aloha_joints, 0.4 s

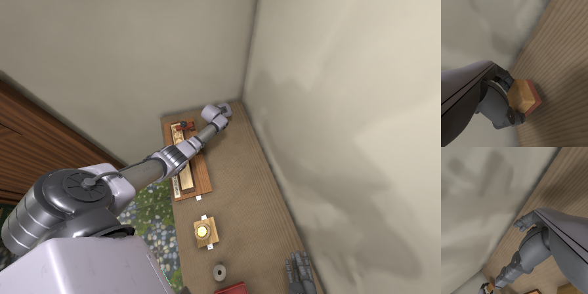R joints -33 2 139 30 -60 110, 356 -171 1002, 60 79 -8, 33 -34 -88, 96, tips 15 -12 123, 26 105 124, 5 106 125, -16 106 122, -40 102 103. L joints 26 18 48 7 -30 -33, 612 520 838, 14 50 -85, -96 27 0, 44, tips 12 -15 124, 23 -73 125, 5 -74 125, -12 -43 56, -28 -40 50. Torso joints 558. Base. Head 50 63. Camera 201 48 1651, 29 35 -89, 77 -64 0
[0.462, 0.319, 0.846, 0.125, -0.530, -0.572, 0.46, 0.012, -0.015, 0.124, 0.023, -0.073, 0.125, 0.005, -0.074, 0.125, -0.012, -0.043, 0.056, -0.028, -0.040, 0.050, -0.573, 0.035, 2.425, 0.523, -1.052, 1.920, 1.00, 0.015, -0.012, 0.123, 0.026, 0.105, 0.124, 0.005, 0.106, 0.125, -0.016, 0.106, 0.122, -0.040, 0.102, 0.103, 0.558, 0.000, 0.000, 0.000, 0.872, 1.100]

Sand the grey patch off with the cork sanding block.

[0.575, 0.292, 0.557, 0.130, -0.349, -0.625, 0.30, 0.018, -0.052, 0.114, 0.021, -0.056, 0.121, 0.005, -0.057, 0.119, -0.012, -0.042, 0.056, -0.027, -0.040, 0.051, -0.572, 0.036, 2.425, 0.524, -1.052, 1.919, 1.00, 0.015, -0.012, 0.123, 0.026, 0.105, 0.124, 0.005, 0.106, 0.125, -0.016, 0.106, 0.122, -0.040, 0.102, 0.103, 0.558, 0.000, 0.000, 0.000, 0.871, 1.100]
